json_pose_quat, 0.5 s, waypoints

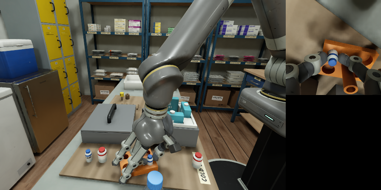R 576 154 52, 3 -9 -99, 92 40 -1, 18, tips 0 -23 176, 30 99 175, 0 18 177, -30 102 174. Base. Camera 620 499 418, -4 -92 -39, -100 4 2
{"arm": {"position": [0.576, 0.154, 0.052], "rotation": [0.040, 0.547, 0.835, -0.030], "gripper": 0.018, "thumb": [0.000, -0.023, 0.176], "index": [0.030, 0.099, 0.175], "middle": [0.000, 0.018, 0.177], "ring": [-0.030, 0.102, 0.174]}, "base": [0.000, 0.000, 0.000]}

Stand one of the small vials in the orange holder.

{"arm": {"position": [0.576, 0.154, 0.051], "gripper": 0.028, "thumb": [0.000, -0.029, 0.176], "index": [0.030, 0.109, 0.169], "middle": [0.000, 0.026, 0.177], "ring": [-0.030, 0.110, 0.168]}}
